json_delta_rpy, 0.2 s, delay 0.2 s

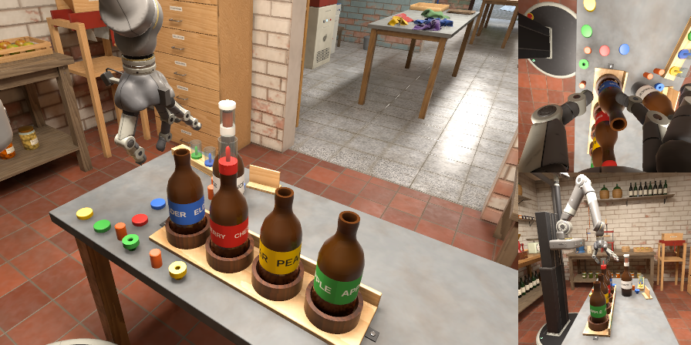R 401 -77 243, 5 7 -100, 99 14 6, 39, tips 0 -32 176, 30 124 157, 0 30 178, -30 123 158. Camera -15 -685 612, 68 51 -52, 61 -79 3

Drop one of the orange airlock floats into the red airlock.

{"arm": {"position": {"x": -11.8, "y": 12.8, "z": -33.3}, "rotation": {"roll": 1.0, "pitch": 0.3, "yaw": 5.6}, "grip": 0.28}}
